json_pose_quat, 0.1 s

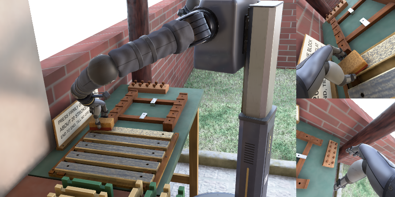R 407 -252 285, 0 0 -100, 100 0 0, 96, tips 15 -12 123, 21 106 124, 4 106 125, -13 107 122, -28 104 102. L 485 276 42, -1 0 -100, -28 96 0, 47, tips 23 -14 124, 23 -77 125, 6 -75 125, -10 -43 56, -22 -42 51. Base. Camera -423 1211 691, 52 -76 -39, -83 -55 -5
{"right": {"position": [0.407, -0.252, 0.285], "rotation": [0.001, 0.708, 0.707, 0.001], "gripper": 0.096, "thumb": [0.015, -0.012, 0.123], "index": [0.021, 0.106, 0.124], "middle": [0.004, 0.106, 0.125], "ring": [-0.013, 0.107, 0.122], "little": [-0.028, 0.104, 0.102]}, "left": {"position": [0.485, 0.276, 0.042], "rotation": [0.003, 0.141, -0.990, 0.001], "gripper": 0.047, "thumb": [0.023, -0.014, 0.124], "index": [0.023, -0.077, 0.125], "middle": [0.006, -0.075, 0.125], "ring": [-0.010, -0.043, 0.056], "little": [-0.022, -0.042, 0.051]}, "base": [0.000, 0.000, 0.000]}

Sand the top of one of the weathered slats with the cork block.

{"right": {"position": [0.409, -0.251, 0.285], "rotation": [0.000, 0.707, 0.707, 0.000]}, "left": {"position": [0.478, 0.276, 0.035], "rotation": [-0.001, 0.141, -0.990, -0.001], "gripper": 0.032, "thumb": [0.020, -0.059, 0.109], "index": [0.022, -0.055, 0.120], "middle": [0.005, -0.055, 0.118], "little": [-0.021, -0.042, 0.051]}}
